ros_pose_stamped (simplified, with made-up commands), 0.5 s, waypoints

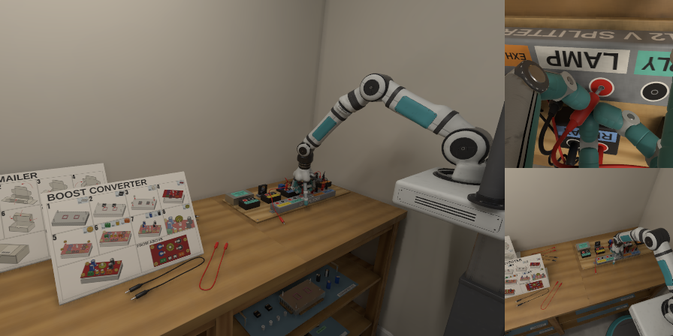R 692 29 57, 12 -16 -98, 82 57 1, 9, tips 0 -12 133, 107 -35 134, 7 10 131, -8 11 132, -101 -33 138. Base. Camera -198 1065 570, 75 -59 -28, -61 -79 4
pose: {position: {x: 0.6922, y: 0.0291, z: 0.0569}, orientation: {x: 0.461, y: 0.882, z: -0.042, w: 0.093}}
gripper: {position: 0.0093}
thumb: {thumb_x: 0.0000, thumb_y: -0.0123, thumb_z: 0.1326}
index: {index_x: 0.1070, index_y: -0.0351, index_z: 0.1344}
middle: {middle_x: 0.0072, middle_y: 0.0098, middle_z: 0.1312}
ring: {ring_x: -0.0079, ring_y: 0.0110, ring_z: 0.1325}
little: {little_x: -0.1014, little_y: -0.0331, little_z: 0.1378}
base: {forward: 0.0000, left: 0.0000, turn_left: 0.000}

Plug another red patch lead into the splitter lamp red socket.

pose: {position: {x: 0.6878, y: 0.0407, z: 0.0554}, orientation: {x: 0.461, y: 0.885, z: -0.035, w: 0.052}}
gripper: {position: 0.0063}
thumb: {thumb_x: 0.0000, thumb_y: -0.0106, thumb_z: 0.1313}
index: {index_x: 0.1068, index_y: -0.0351, index_z: 0.1348}
middle: {middle_x: 0.0070, middle_y: 0.0098, middle_z: 0.1311}
ring: {ring_x: -0.0066, ring_y: 0.0087, ring_z: 0.1311}
little: {little_x: -0.1021, little_y: -0.0330, little_z: 0.1379}
base: {forward: -0.0003, left: 0.0004, turn_left: -0.001}
